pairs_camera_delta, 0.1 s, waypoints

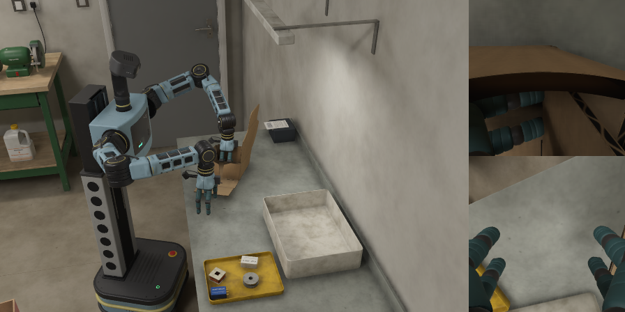R -103 177 1782, 0 87 49, 20 -48 85, 93, tips 19 -55 132, 19 54 131, -19 54 131, -19 -55 131. L -30 33 2235, 1 87 49, 21 -48 85, 4, tips 19 12 106, 19 -8 105, -19 -8 104, -19 11 106. Base. Camera 1222, -2 -85 -53

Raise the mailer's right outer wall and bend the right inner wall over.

R: position x=+0 y=+2 z=+1 rotation rx=-0.5 ry=+0.2 rz=-0.2 grip=-1 thumb thumb_x=+0 thumb_y=+0 thumb_z=+0 index index_x=+0 index_y=+0 index_z=+0 middle middle_x=+0 middle_y=+0 middle_z=+1 ring ring_x=+0 ring_y=+0 ring_z=+0 | L: position x=+0 y=-1 z=+1 rotation rx=-3.9 ry=-0.3 rz=+0.7 grip=-4 thumb thumb_x=+0 thumb_y=-9 thumb_z=-8 index index_x=+0 index_y=+14 index_z=-13 middle middle_x=+0 middle_y=+12 middle_z=-10 ring ring_x=+0 ring_y=-15 ring_z=-15 | base forward=+0 left=+0 turn_left=+0.0
